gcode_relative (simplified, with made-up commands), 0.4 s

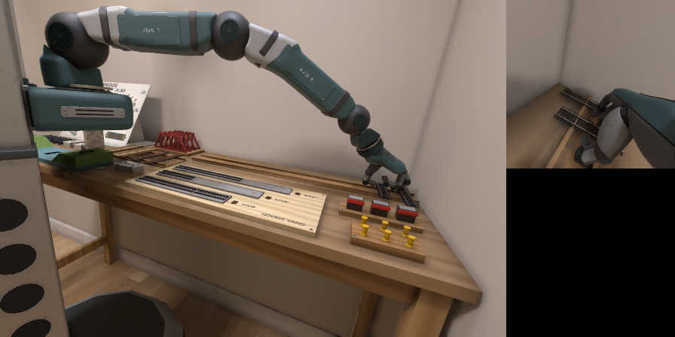R 672 -510 16, 32 14 -94, 39 -92 -1, 23, tips 16 21 106, 17 73 107, 6 44 74. Base. Camera -48 -693 226, 68 68 -27, 72 -69 8

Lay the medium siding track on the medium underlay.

G91 G1 X0.8 Y-0.5 Z-7.0
